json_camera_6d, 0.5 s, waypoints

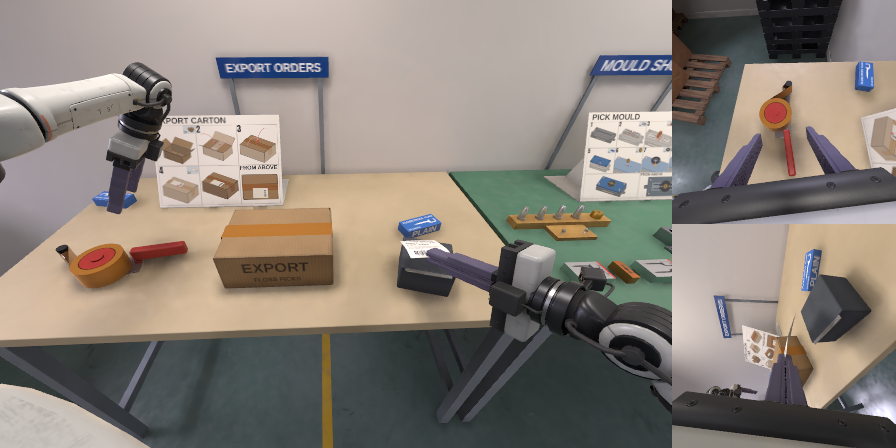R 183 60 488, -54 -24 81, 5 95 32, 0. L -481 -63 601, -52 74 43, -21 -60 77, 80. Base. Head 25 38. Camera 1371, 0 -79 -61
{"right": {"position": [0.183, 0.060, 0.488], "rotation": [0.837, -0.216, 0.502, 0.055, 0.947, 0.315], "gripper": 0.000}, "left": {"position": [-0.481, -0.063, 0.601], "rotation": [-0.826, -0.307, -0.472, -0.214, -0.603, 0.768], "gripper": 0.080}, "base": [0.000, 0.000, 0.000], "head": [0.430, 0.662]}

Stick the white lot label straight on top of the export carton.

{"right": {"position": [0.145, 0.043, 0.460], "rotation": [0.494, -0.305, 0.814, 0.361, 0.924, 0.127], "gripper": 0.000}, "left": {"position": [-0.481, -0.062, 0.601], "rotation": [-0.827, -0.307, -0.471, -0.215, -0.603, 0.769], "gripper": 0.080}, "base": [0.000, 0.000, 0.000], "head": [0.428, 0.662]}
